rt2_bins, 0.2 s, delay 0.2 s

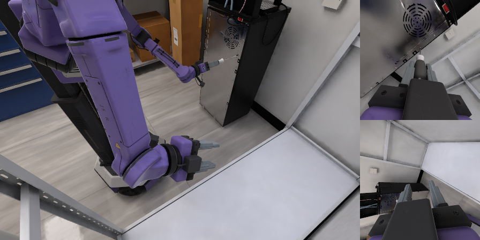R 440 -445 899, 81 31 -50, -21 -64 -74, 47. L 598 240 746, 89 46 -1, 36 -68 63, 29. Base. Camera 354 -671 1312, 2 65 -76, 100 -6 -3

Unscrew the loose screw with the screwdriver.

0 128 128 128 128 128 128 128 128 128 128 128 128 128 202 128 128 128
